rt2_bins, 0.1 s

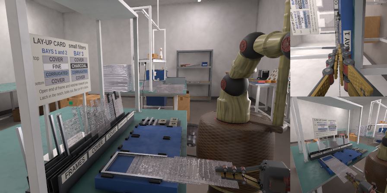R 462 180 804, 56 -83 -2, -1 1 -100, 0. Base. Camera 1003 461 1152, -63 -76 -17, -77 64 -2

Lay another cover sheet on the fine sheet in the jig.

0 130 126 126 129 127 130 255 128 128 128
